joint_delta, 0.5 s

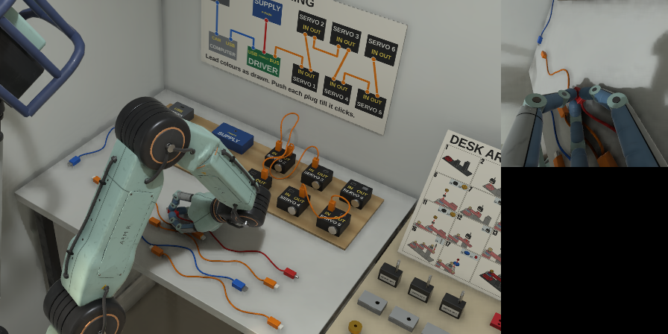R joints 19 10 125 59 71 30, 362 83 5, 2 80 -60, 1 -60 -80, 18, tips 0 -22 146, 12 -7 143, -11 -11 142. Torso joints 56. Base. Camera -564 -673 1152, 66 40 -64, 56 -83 5

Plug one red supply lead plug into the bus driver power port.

R500491498496507511499t500522489i467496476m534499477
